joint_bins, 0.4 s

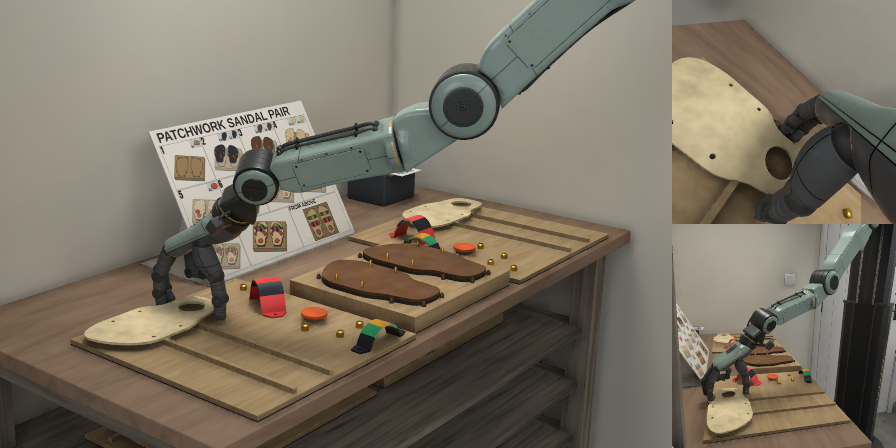R joints 9 37 37 -19 -40 32, 781 -134 29, 0 0 -100, 87 -49 0, 94, tips 19 -1 148, 31 113 150, 8 113 150, -13 48 80. Torso joints 818. Base. Camera 492 1506 673, 3 -96 -29, -100 -3 1

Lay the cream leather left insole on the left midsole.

128 128 127 128 129 129 193 128 132 128 128 125 128 128 125 128 128 128 128 128 128 128 128
